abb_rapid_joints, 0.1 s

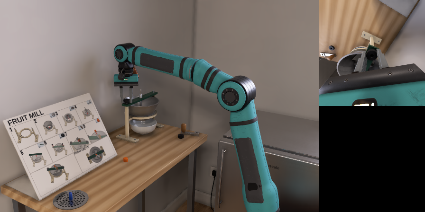R joints 26 12 73 0 95 50, 698 -318 202, 0 0 -100, 97 23 0, 29. Camera 319 1207 689, 14 -94 -31, -99 -15 1
MoveAbsJ [26.5,11.9,72.6,0.0,95.2,50.4], vmax, fine, tool0;
g_MoveTo 28.9;

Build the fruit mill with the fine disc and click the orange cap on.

MoveAbsJ [26.5,11.8,72.7,0.0,95.3,85.4], vmax, fine, tool0;
g_MoveTo 22.5;
